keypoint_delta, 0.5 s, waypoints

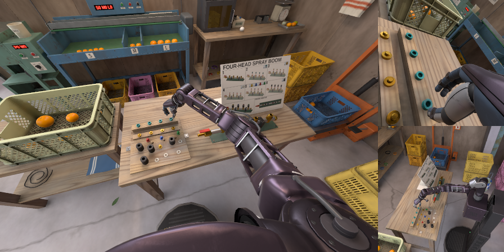R -101 503 469, 0 100 0, -82 0 57, 28, tips 13 19 105, 20 60 106, 5 59 105, -8 34 56, -18 33 50. Base. Head -9 52. Camera 567, 0 79 61, 100 0 0

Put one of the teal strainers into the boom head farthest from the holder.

R498528500t500500500i500500500m500500500r501500500l501500500 B500500500
